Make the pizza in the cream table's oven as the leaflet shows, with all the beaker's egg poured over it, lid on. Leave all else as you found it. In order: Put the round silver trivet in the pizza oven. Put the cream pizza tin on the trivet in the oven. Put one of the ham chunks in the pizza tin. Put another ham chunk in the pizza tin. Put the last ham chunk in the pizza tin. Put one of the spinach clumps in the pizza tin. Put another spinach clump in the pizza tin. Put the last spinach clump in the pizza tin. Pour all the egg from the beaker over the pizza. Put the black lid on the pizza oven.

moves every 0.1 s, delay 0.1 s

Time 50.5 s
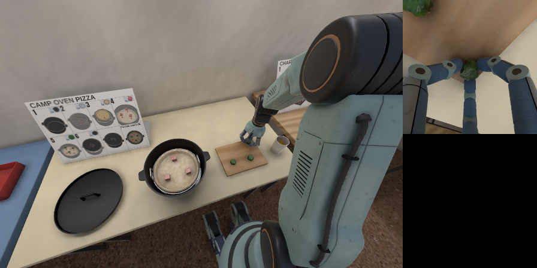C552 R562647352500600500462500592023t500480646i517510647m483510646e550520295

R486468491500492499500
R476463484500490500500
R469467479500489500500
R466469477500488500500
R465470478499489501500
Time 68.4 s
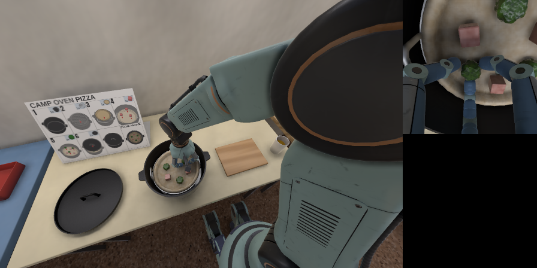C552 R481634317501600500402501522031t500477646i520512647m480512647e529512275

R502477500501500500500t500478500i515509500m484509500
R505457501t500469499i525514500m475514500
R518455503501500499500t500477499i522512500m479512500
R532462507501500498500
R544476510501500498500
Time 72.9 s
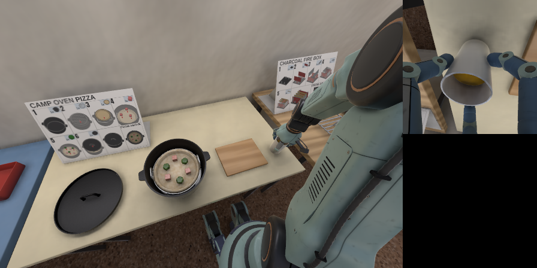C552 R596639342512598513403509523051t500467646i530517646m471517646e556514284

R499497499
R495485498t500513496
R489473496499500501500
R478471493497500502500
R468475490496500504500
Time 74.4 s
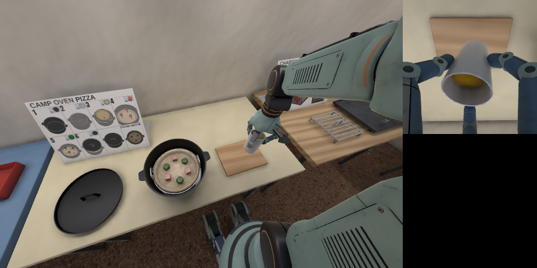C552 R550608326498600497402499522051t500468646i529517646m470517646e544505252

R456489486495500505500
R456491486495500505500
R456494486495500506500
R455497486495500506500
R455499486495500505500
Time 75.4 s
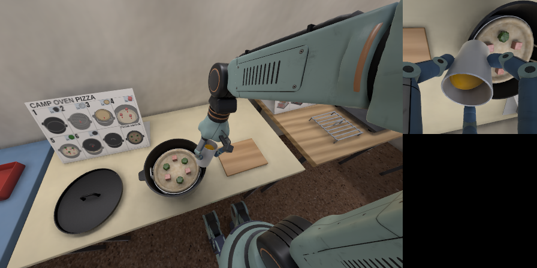C552 R504603310484597481403488523051t500468646i529518646m470517646e549504252

R455501486493500507500
R455502485492500508500
R455502486494501507500
R456503486496501504500
R461505487497500503500
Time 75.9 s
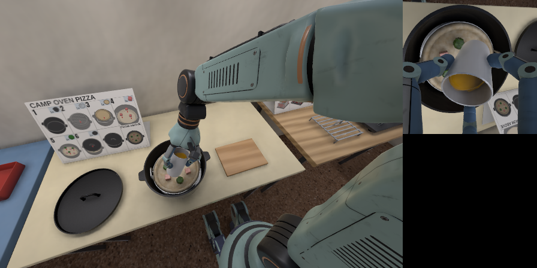C552 R477603301473592470405481525051t500468646i529517646m470517646e545506260

R467506490
R477505493499500502500
R484504495
R492502497
R497500499
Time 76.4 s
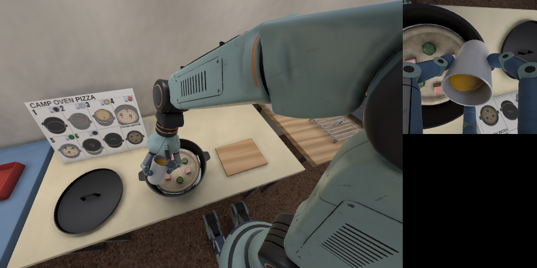C552 R464606297472590468406479525051t500468646i529517646m470517646e539508266

hold
hold
hold
hold
hold
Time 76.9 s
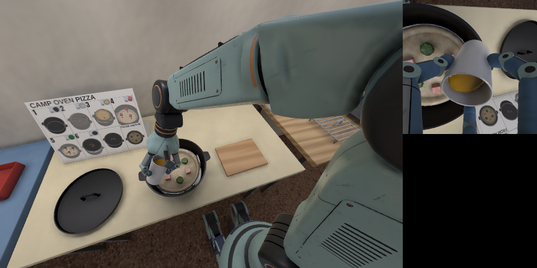C552 R463606297471590468406479526051t500468646i529517646m470517646e539508266

hold
hold
R501503500494500506500
R501506501488500511500
R501507502487500512500
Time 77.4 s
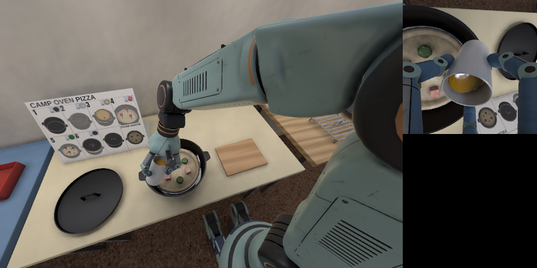C552 R463607296466586463407475527051t500468646i529517646m470517646e538508267

R501506501488500511500
R501504501489500510500
R501503501490500509500
R501503501491500509500
R501502501491500508500
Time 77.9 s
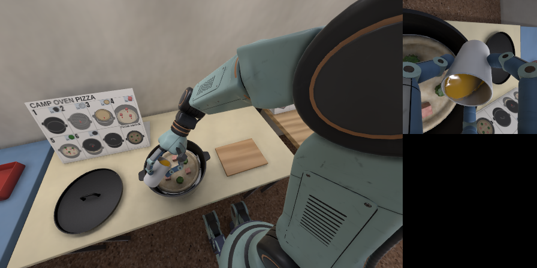C552 R463609297450568446413463534051t500468646i529517646m470517646e535511275

R502502501492500507500
R502501501493500506500
R501501501493500506500
R501501501493500506500
R501501501493500506500
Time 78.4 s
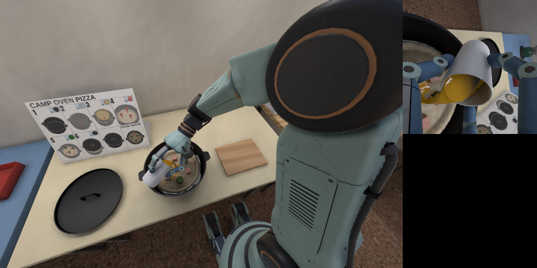C552 R463609297442553438418458540051t500468646i529517646m470517646e532515282

R501500501494500506500
R501500501494500507500
R502500501493500506500
R502500502493500506500
R501500502493500506500
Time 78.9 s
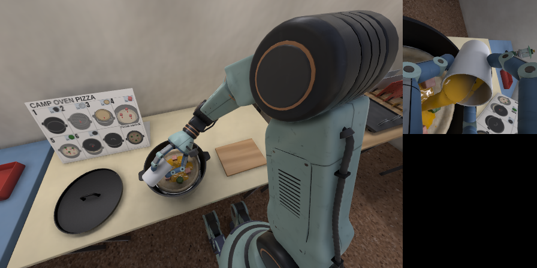C552 R464609298437538432424454545051t500468646i529517646m470517646e530519289

R501499501493500507500
R502499501493500507500
R502499502493500507500
R502499502492500507500
R502499502491500507500
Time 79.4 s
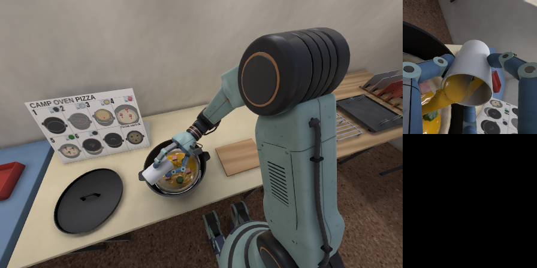C552 R464608298433520428430451552051t500468646i529517646m470517646e528524297

R502498502492500508500
R502498502492500507500
R501498501493500506500
R501499501495500505500
R501499501496500504500
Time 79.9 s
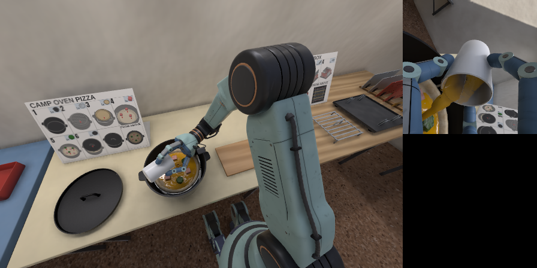C552 R465606299432501427436450559051t500468646i529517646m470517646e527531304

hold
R500500500499500501500
R500499500499500501500
hold
hold
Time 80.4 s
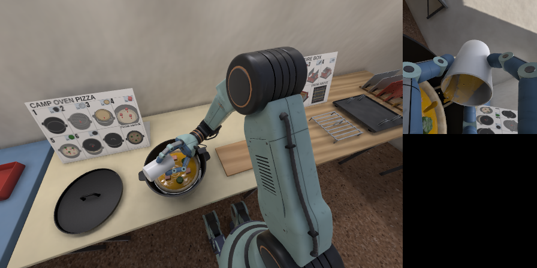C552 R466606300432495427438450561051t500468646i529517646m470517646e526533306

hold
hold
hold
hold
hold
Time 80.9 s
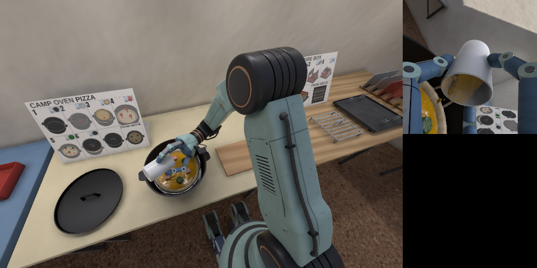C552 R466606300432496427438450561051t500468646i529517646m470517646e526533306

hold
hold
R499500499506500495500
R497500497512500490500
R497500496514500487500
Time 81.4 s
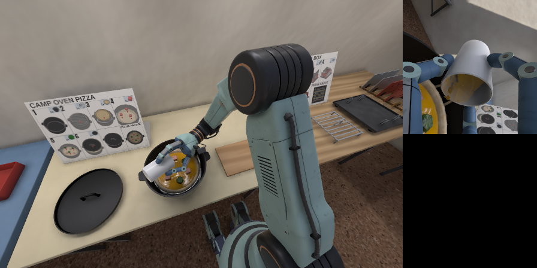C552 R465606299432503427436450558051t500468646i529517646m470517646e527531304

R497501496513500487500
R497501497514500487500
R497501498514500487500
R498500498514500487500
R498499498514500488500
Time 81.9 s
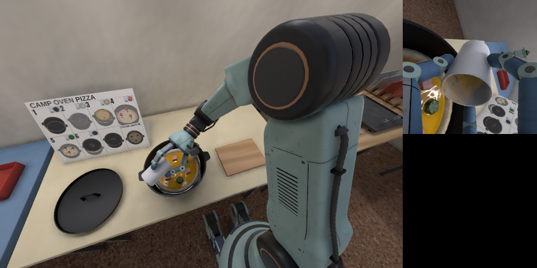C552 R464607298436535431425453546051t500468646i529517646m470517646e530519290

R497498497514500488500
R501497499513500488500
R519491506510500490500
R538486513507500494500
R548486515505500496500
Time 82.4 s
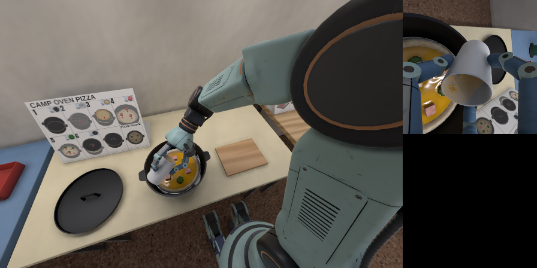C552 R469605299448564444415461535051t500468646i529517646m470517646e535512277

R548490516504500495500
R544494514506500493500
R541496513509500490500
R542498513511499489500
R545499515510499490500
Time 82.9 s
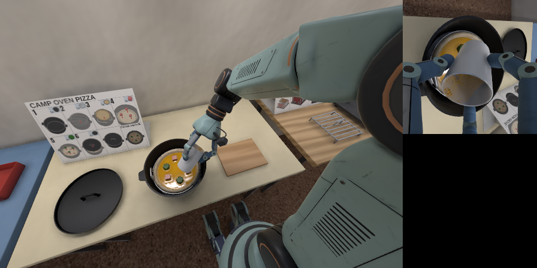C552 R493602307456577454411468531051t500468646i529517646m470517646e543507267

R548500516509500491500
R549500516508500492500
R550500516508499492500
R549500516508499491500
R550502516508500491500
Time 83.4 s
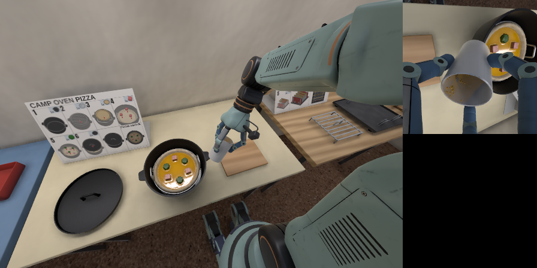C552 R517602316468589467407476527051t500468646i529517646m470517646e545506260

R549505515508500491500
R549508515509499491500
R548512515508499492500
R547516515508500492500
R546519515508500492500
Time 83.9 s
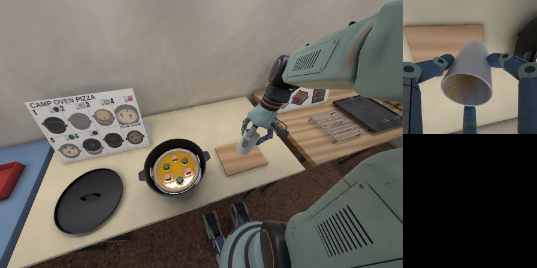C552 R547606326483597483404487523051t500468646i529517646m470517646e544506259

R545522514508500492500
R544525514508500492500
R544527514508500492500
R544527514508500491500
R543526513508500491500
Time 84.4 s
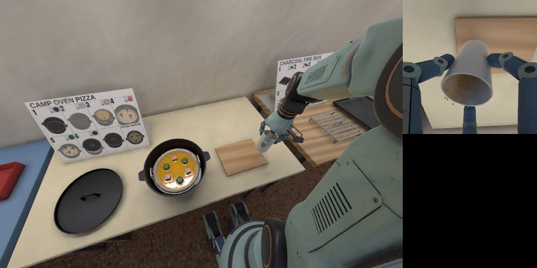C552 R572619334497600498403497523051t500468646i529517646m470517646e547507267

R543527513508500492500
R540526512508499492500
R536524511508499492500
R525519507505500495500
R513516504
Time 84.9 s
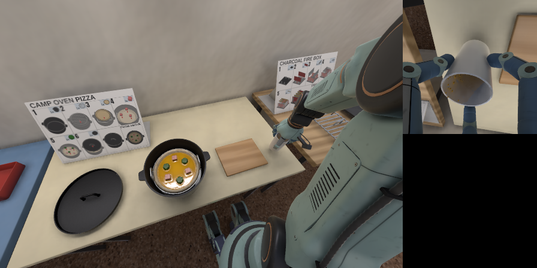C552 R593632341511599512403508522051t500468646i529517646m470517646e553511278

R506516502501500499500
R502516500
R500510499
hold
hold
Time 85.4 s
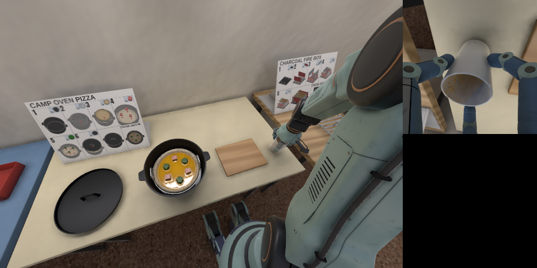C552 R596639342512598513403509522051t500468646i529517646m470517646e556513283

hold
Rt500511497i487492496m514492496
Rt500504499i495497499m505497499
Rt500499500i501501500m499500500
Rt500497500i503502500m497501500
